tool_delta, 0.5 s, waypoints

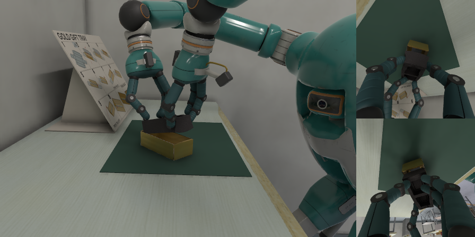R -54 154 635, 23 94 -26, 88 -8 46, 21, tips 0 -19 145, 12 19 147, -12 18 147. L 8 145 566, -17 95 25, -59 10 -80, 49, tips 0 28 146, 12 -28 147, -12 -49 146. Base. Camera 234, 1 25 97, 100 -3 0

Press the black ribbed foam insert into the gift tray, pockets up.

R506499521500500500501t500499500i500500499m500500500 L504501511500500500496t500498500i500504499m500500500 B499500500
